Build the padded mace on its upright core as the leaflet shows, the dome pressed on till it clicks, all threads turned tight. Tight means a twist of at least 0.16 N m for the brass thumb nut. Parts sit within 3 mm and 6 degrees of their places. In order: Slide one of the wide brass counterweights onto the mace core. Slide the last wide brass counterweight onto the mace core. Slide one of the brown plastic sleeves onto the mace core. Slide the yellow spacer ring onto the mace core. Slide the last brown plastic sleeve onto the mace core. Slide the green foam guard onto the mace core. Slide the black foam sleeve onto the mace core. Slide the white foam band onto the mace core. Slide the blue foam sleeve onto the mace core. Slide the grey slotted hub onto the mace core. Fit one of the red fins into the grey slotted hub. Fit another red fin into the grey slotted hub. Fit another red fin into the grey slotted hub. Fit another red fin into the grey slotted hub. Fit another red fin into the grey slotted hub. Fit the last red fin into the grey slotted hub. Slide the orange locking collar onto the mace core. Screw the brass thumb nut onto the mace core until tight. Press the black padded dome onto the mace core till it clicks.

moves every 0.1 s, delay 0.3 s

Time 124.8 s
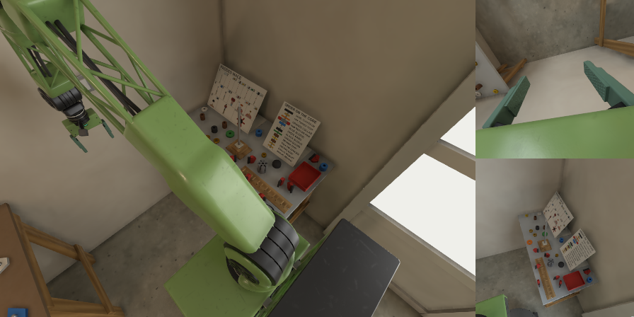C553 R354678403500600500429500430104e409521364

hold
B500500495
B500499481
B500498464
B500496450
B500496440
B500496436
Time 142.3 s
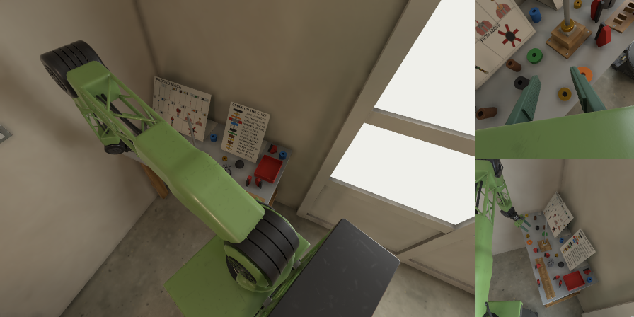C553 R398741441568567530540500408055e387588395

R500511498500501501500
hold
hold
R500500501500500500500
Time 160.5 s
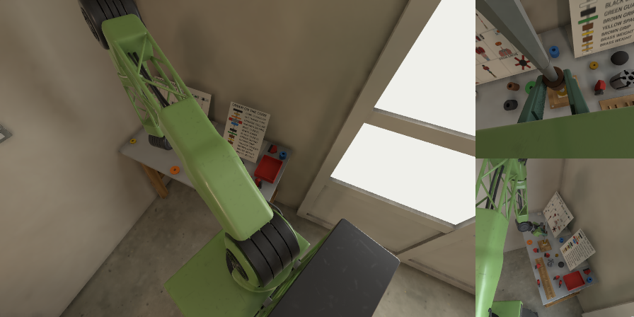C553 R444725451536567565587499452032e418567414

R500531500
R500523499
R500515500
R500507500
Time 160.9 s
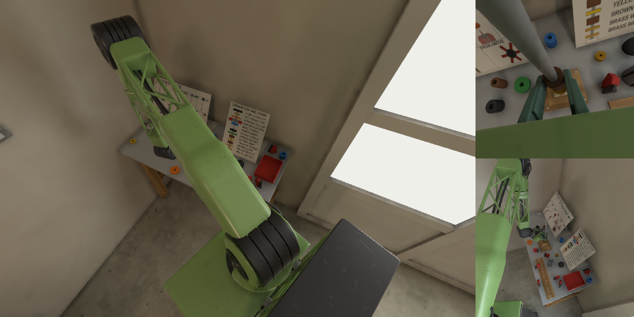C553 R444741451536567565587500452032e414584418

hold
hold
R500500500500500500513
hold
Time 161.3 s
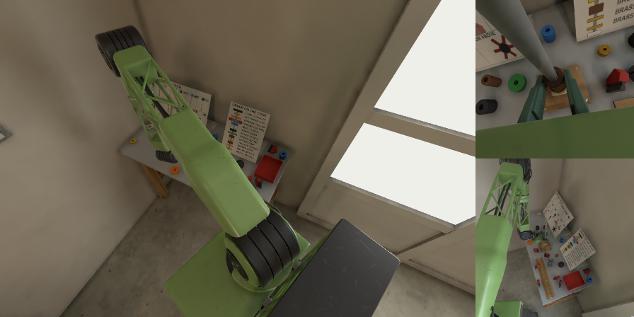C553 R444745451536567565588500452032e413588419

hold
hold
hold
hold
R493492493
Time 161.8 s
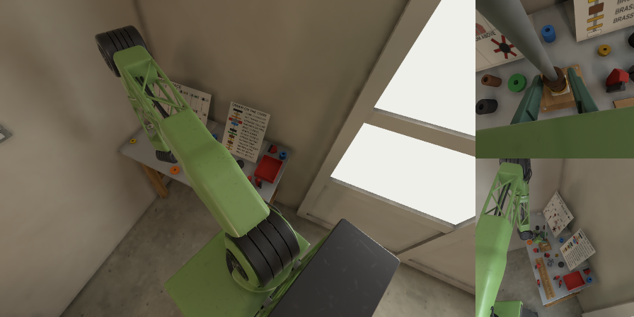C553 R444745451536567565588500452045e413588419

R485485487500499500500
R475484489500497500500
R467489497500495500500
R457496506499491500500
R448500513499488501500
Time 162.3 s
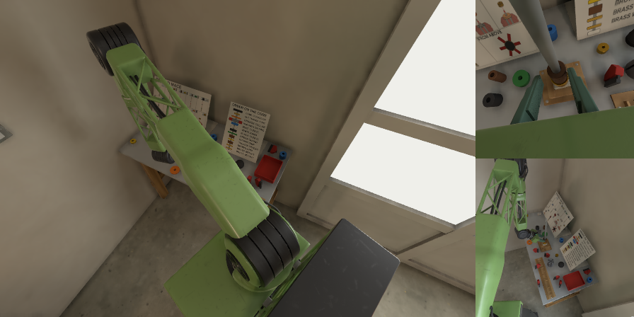C553 R437740447534567566589500454045e408583414

R445503517499486501500
R444505519499484501503
R445506520500482500500
R445507520500481500503
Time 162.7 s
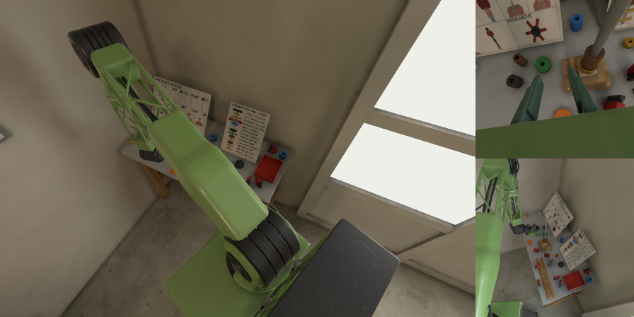C553 R419740451525568569594500466045e403581408

R445507521500481501500
R445507521500481501500
R446508521500481501500
R445508521500481501504
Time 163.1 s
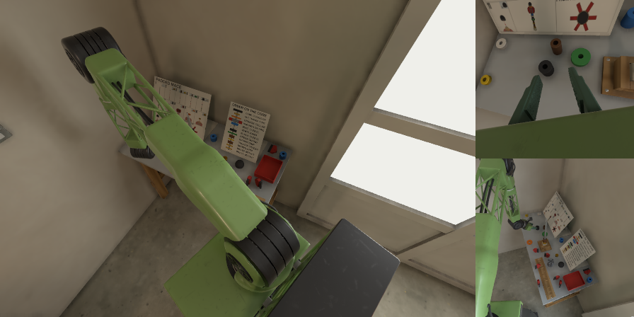C553 R394742459506568573600499492049e399583405

R446507521500482501500
R447508521501483501500
R448509522501485501500
R449510522501487501500
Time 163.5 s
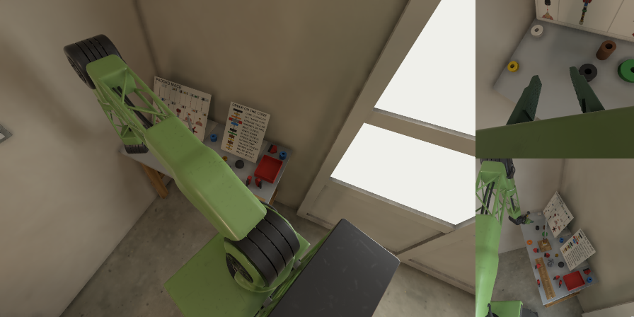C553 R370745469486568572598500520053e397589405

R452510521501490501500
R456511519500493501500
R468511514500496501500
R480509510
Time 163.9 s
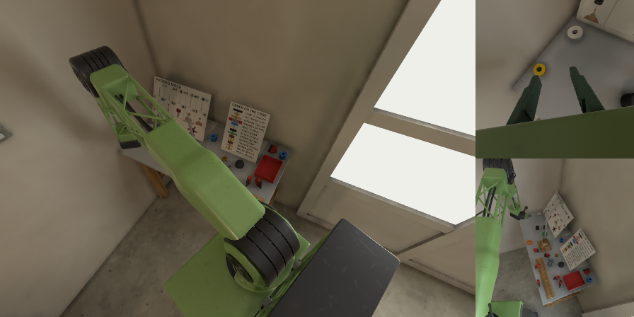C553 R347750478471567568592500539053e395597406

R491506505
R497502501
hold
hold
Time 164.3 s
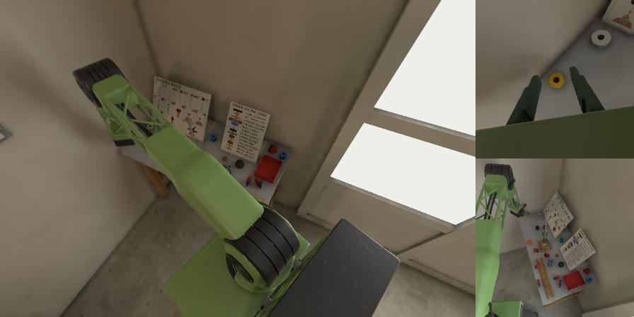C553 R335754484468567567590500544053e392607406

R499505502
R499510503
R498514503
R497515503
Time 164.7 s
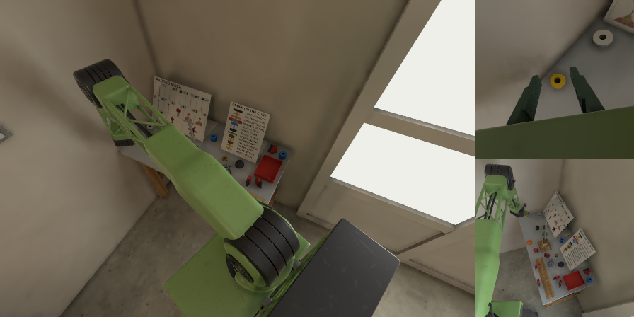C553 R334754484467567567590500544053e392608406

R497516504
R497515505
R498513503
R498510502500500500489
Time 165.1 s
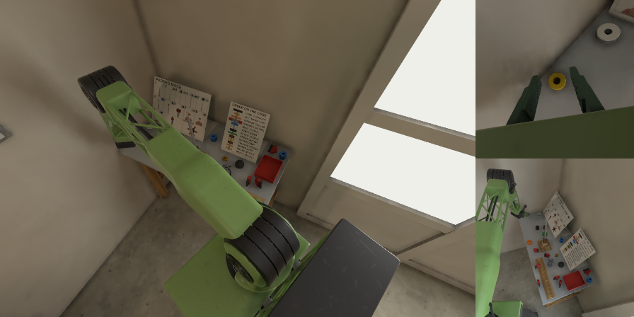C553 R333761486467567567590500544053e392615407

R499507502
R499505502
hold
R500501500
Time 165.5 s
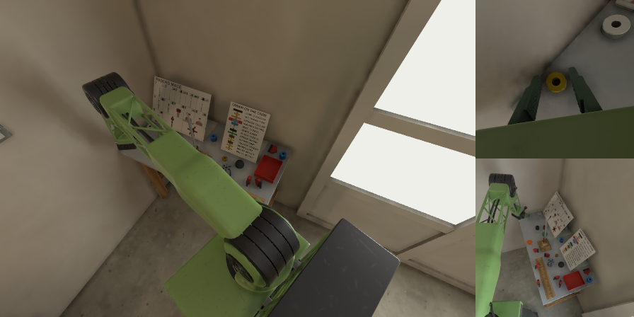C553 R332766487467567567590500544042e391621408

R500500500500500500485
hold
hold
hold
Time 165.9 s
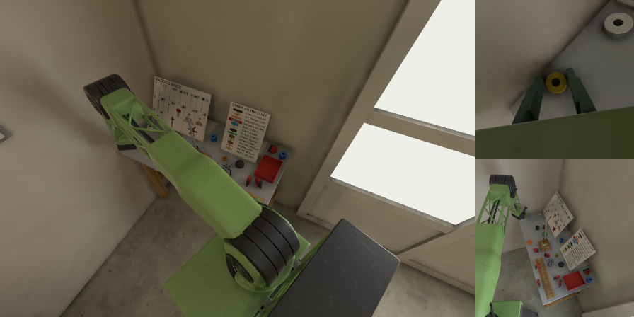C553 R332766487467567567590500544039e391621408

hold
hold
R504487496
R508472492
R514460489500502500500
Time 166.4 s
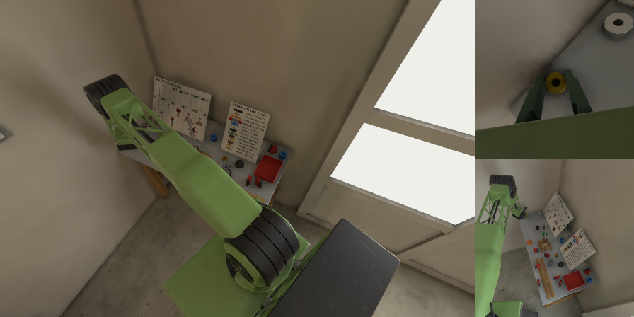C553 R332766487467567567590500544036e391621408

R520457488500505499500
R524455487500507499500
R528455487500508500500
R531458488500509500500
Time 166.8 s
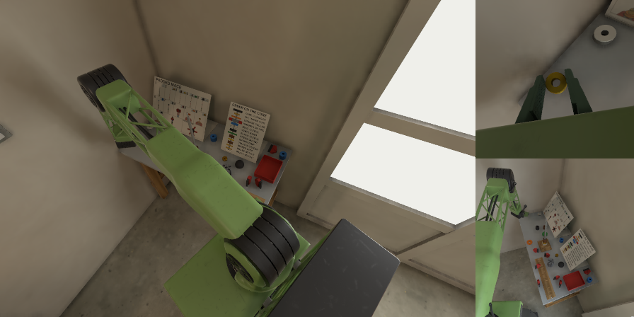C553 R336756484468567567590501543036e392609407

R534459488499510499500
R536460488499512499500
R538462488500513499500
R539464488500513499500
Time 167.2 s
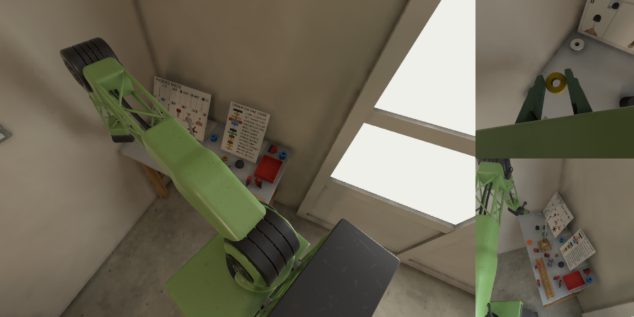C553 R348736478475566571595501532036e395587403

R541464488500513500500
R542465488500513500500
R543467488500513499500
R544468488500514499500
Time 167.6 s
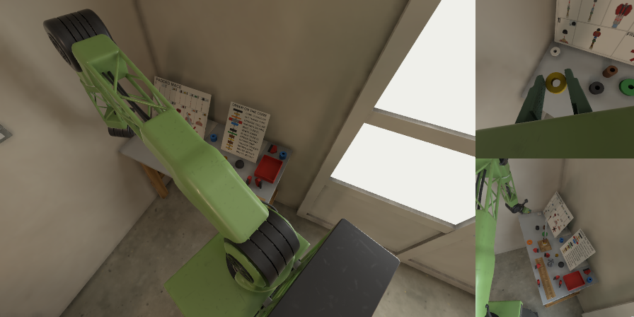C553 R364719473488567573599500515036e400568399

R545468488500514499500
R546469488500513499500
R546470489500513499500
R546471489499512500500
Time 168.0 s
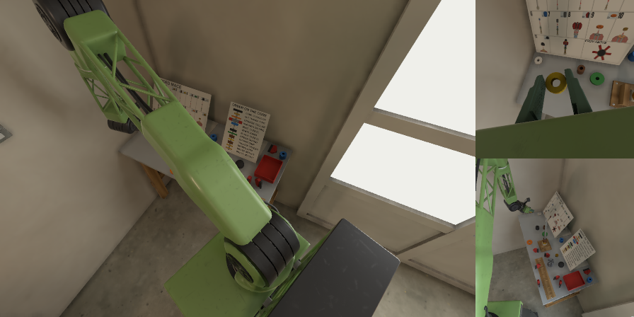C553 R385702467504567574600501494036e409548394

R547472488499511500500
R548473488500511499500
R548474488500511499500
R548475488500509500500
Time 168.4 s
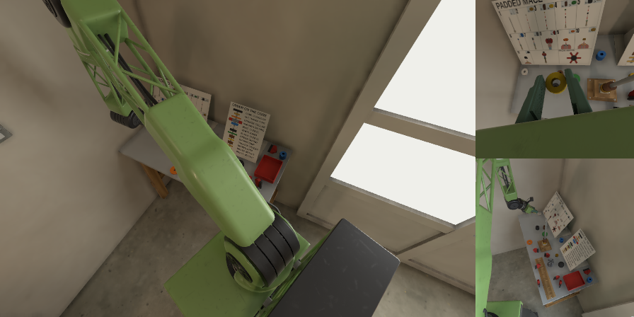C553 R405689461517567572597501476036e419534391

R548475488500507500500
R546478489500505499500
R541483491500503499500
R532490493
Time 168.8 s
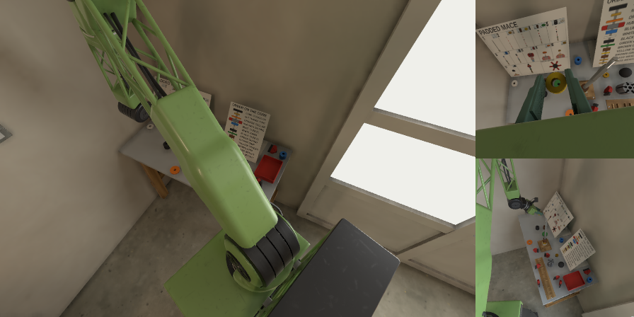C553 R424679457526567570593501464036e427525389

R521496495
R509499498
hold
hold
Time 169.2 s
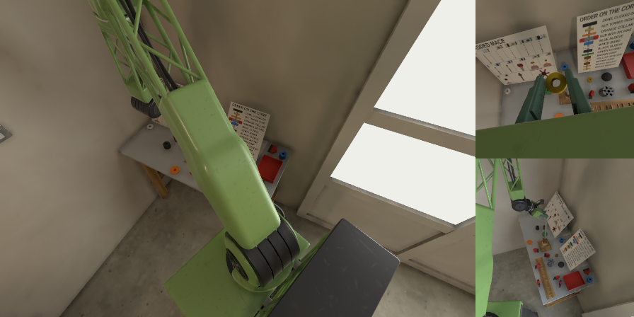C553 R441671452530567568592500460036e438516389

hold
R500507501
R500515501
R500520501
